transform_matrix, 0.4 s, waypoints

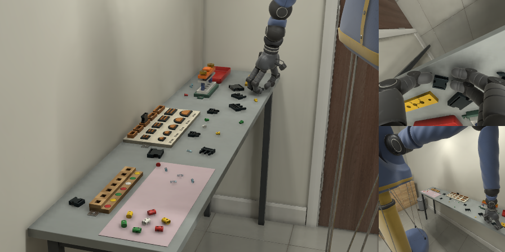R 194 -995 6, 12 -22 -97, 79 61 -5, 36, tips 0 -30 159, 15 28 159, -15 29 160. Base. Camera 648 1337 722, -6 -93 -35, -100 6 1
matrix: -0.606 0.787 0.116 0.194 0.757 0.615 -0.221 -0.995 -0.245 -0.046 -0.968 0.006; gripper: 0.036; thumb: 0.000 -0.030 0.159; index: 0.015 0.028 0.159; middle: -0.015 0.029 0.160
base: 0.000 0.000 0.000

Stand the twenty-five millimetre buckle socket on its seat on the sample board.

matrix: -0.606 0.787 0.116 0.193 0.757 0.615 -0.222 -0.995 -0.246 -0.046 -0.968 0.006; gripper: 0.022; thumb: 0.000 -0.024 0.159; index: 0.015 0.021 0.160; middle: -0.015 0.020 0.160
